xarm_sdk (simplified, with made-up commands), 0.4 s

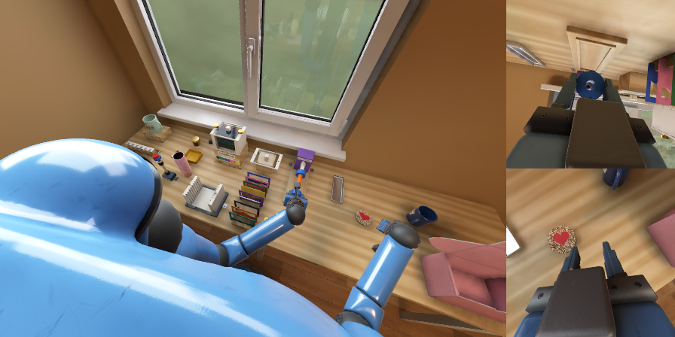R 576 -359 109, 53 -25 -81, -27 -96 12, 45. L 550 46 95, 74 12 -66, -16 99 0, 50. Base. Camera 96 36 842, 53 29 -79, 48 -88 0
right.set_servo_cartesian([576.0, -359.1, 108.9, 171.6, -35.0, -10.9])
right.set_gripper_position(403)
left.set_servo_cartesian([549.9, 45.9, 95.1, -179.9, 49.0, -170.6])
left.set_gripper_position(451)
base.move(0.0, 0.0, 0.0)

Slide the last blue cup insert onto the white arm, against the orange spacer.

right.set_servo_cartesian([576.0, -359.0, 108.9, 171.5, -35.0, -10.8])
left.set_servo_cartesian([570.7, 48.5, 95.4, -179.9, 49.0, -170.6])
left.set_gripper_position(361)
